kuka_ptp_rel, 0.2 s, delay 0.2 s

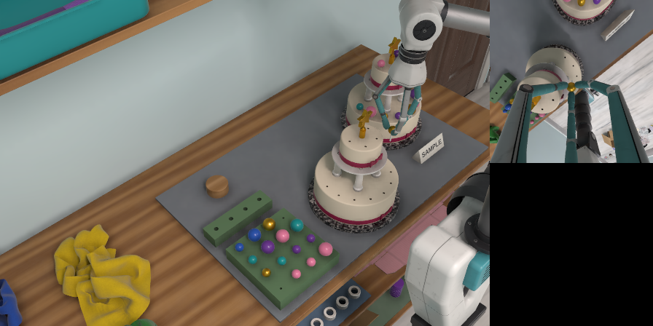R joints 126 72 -99 118 -69 101 32, 378 -268 247, 1 7 -100, -96 -27 -3, 16, tips 0 -15 199, 13 7 199, -12 7 200. Torso joints 313. Camera -177 645 1158, 56 -44 -71, -65 -76 -4

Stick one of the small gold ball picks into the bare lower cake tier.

PTP_REL {A1 -2.15, A2 0.58, A3 -0.53, A4 0.51, A5 -1.89, A6 -1.90, A7 -0.43}
GRIP(1.0)
